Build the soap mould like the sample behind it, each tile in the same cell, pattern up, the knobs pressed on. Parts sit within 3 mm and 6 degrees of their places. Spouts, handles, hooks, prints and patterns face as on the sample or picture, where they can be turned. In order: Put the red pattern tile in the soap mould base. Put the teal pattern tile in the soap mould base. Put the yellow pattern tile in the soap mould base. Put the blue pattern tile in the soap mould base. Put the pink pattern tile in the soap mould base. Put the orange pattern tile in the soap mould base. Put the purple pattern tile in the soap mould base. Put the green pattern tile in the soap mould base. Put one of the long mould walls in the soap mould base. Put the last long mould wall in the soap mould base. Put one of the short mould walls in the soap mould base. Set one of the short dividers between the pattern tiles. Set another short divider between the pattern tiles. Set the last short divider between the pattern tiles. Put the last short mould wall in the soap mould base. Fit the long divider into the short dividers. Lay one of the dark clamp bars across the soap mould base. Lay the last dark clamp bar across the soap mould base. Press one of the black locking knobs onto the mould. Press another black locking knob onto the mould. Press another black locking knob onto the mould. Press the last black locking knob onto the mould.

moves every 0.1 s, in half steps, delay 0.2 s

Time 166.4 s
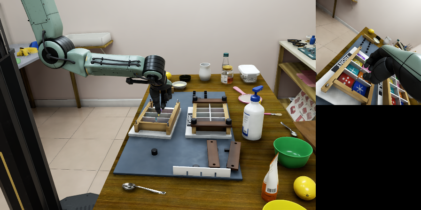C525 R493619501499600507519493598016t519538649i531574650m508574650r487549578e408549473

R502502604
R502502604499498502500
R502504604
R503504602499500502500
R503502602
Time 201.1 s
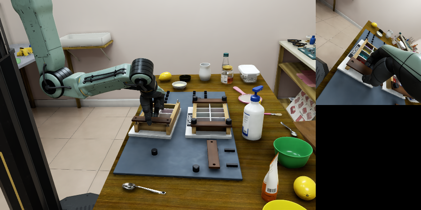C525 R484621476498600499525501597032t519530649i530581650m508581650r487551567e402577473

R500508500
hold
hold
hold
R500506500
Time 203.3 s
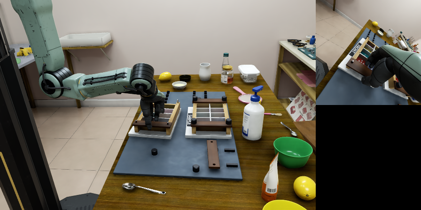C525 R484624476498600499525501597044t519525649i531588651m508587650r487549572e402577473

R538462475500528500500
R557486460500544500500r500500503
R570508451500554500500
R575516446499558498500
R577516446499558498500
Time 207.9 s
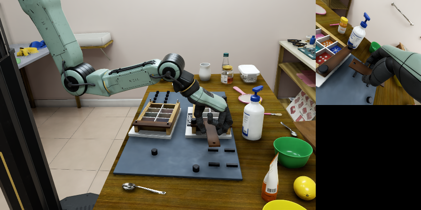C525 R535615445500600499600500498031t519530649i531580650m508581650r487549571e423573466

R455498597501454502500m500495498r500501498
R455500597501454502500
R454502599502456501500
R454500599502456501500r499502499
R454500599502454501500
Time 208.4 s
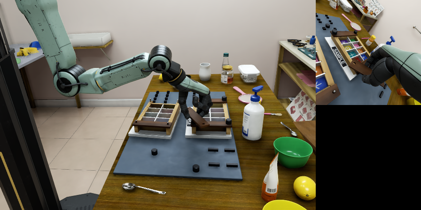C525 R523613470500600499592500538031t519530649i531580650m508581650r487550568e413575471

R455500597502454501500
R455500597502456501500
R455500597501456502500
R455500597501454502500
R455498597502454501500
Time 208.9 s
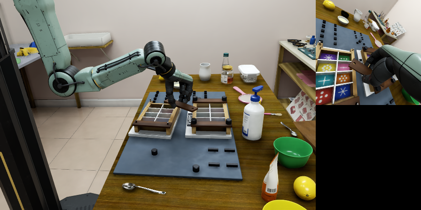C525 R510613497501600499569500572031t519530649i531580650m508581650r486552567e409576474

R454498599504454501500
R455500596504456501500
R461514581502464501500
R470526562501472502500
R484534535501484502500
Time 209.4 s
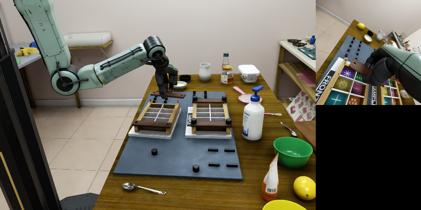C525 R498613523501600499534500594031t519530649i531580650m508581650r486552567e410576477

R497536512
R500524500
hold
hold
hold
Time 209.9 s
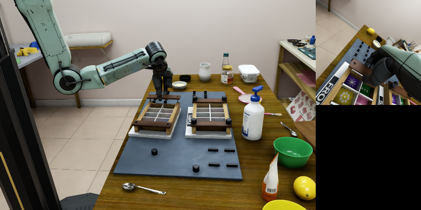C525 R495620529500600499524501597031t519530649i531580650m508581650r486552567e410576477

R499500502500504500500
R499500502498506499500
R499502502
hold
R500504500
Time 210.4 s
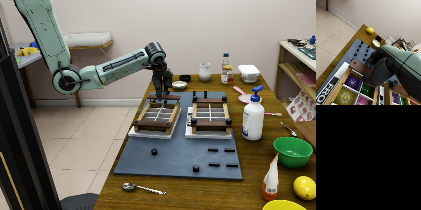C525 R495620529500600499527501596031t519530649i531580650m508581650r486552567e410576477

R500506500
R500508500
R500508500
R500508500
R500506500
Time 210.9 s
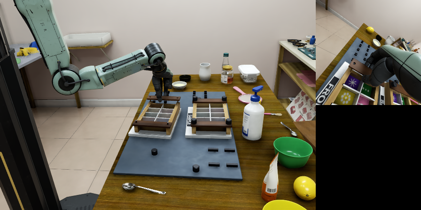C525 R495622529500600499527501596031t519530649i531580650m508581650r486552567e409576477

R500504500
hold
hold
hold
R500508500
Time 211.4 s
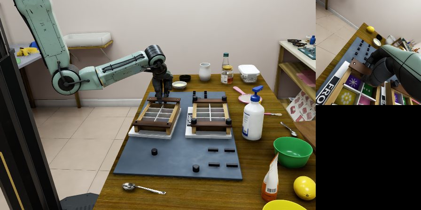C525 R495623529500600499527501596031t519530649i531580650m508581650r486552567e409576477

R500516500
hold
hold
hold
R500500500
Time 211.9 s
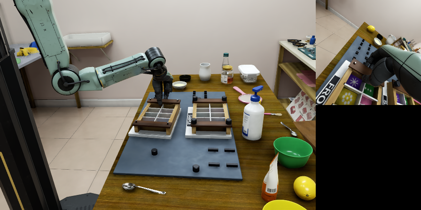C525 R495625529500600499527501596031t519530649i531580650m508581650r486552567e409576477

Rt501508498i500495499m500497499
R500502500t500503500i500498500m500499500
Rt500499500i500501500m500501500
hold
Ri500501500m500501500
Rt500499500i500501500m500501500
Rt500497500i500503500m500503500
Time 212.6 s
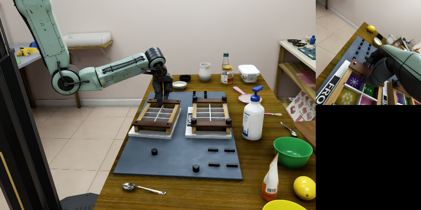C525 R495626529500600499527501596035t519528649i531581650m508582650r486552567e409576477

Rt500494500i500507500m500505500r500498504
R500498500t500496500i500506500r500499506
R500486500t500499500r500499506
R500474500r501499507
R500472500r501499506
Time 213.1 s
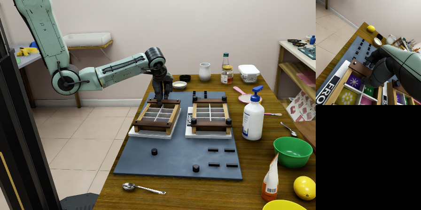C525 R495624529500600499527501596045t519523649i531588650m508587650r486551572e409576477

R500476500r500498505
Rr500499503
R500496500
hold
hold
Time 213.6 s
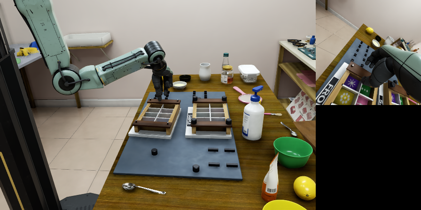C525 R495619529500600499527501596044t519524649i531588650m508587650r487549579e410576477

R520496510t500503500i500497500m500498500
R542494520500502500500t500506500i500494500m500495500
R568502531500504500500t500506500i500494500m500495500
R588512543502506501500t500506500i500493500m500495500
R597516547502506501500t500501500i500498500m500499500
R597516547501506498500t501508498i499495499m500496499r500500499
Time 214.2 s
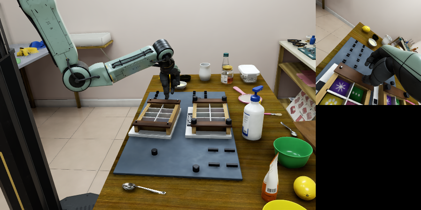C525 R509620536499600499529501596032t519530649i531582650m508582650r487549579e423573481

R596514545501506498500t500502500i500499500m500498500r500500501
R592514544501506498500t500504499i500497499m500498499r500499500
R584514540501506496500t501509498i500494499m500496499r500500498
R577514538503506497500t500499500i500501500m500499500r500500501
R555518526i500502501r500500501
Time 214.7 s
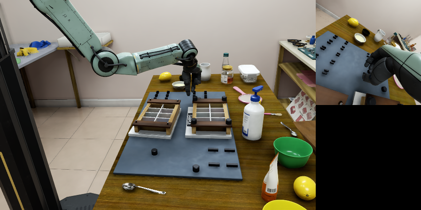C525 R534624548499600499534501594022t520537648i531577649m508579649r487548579e448562491

R528526512501502498500i500504501
R509524505
hold
hold
hold
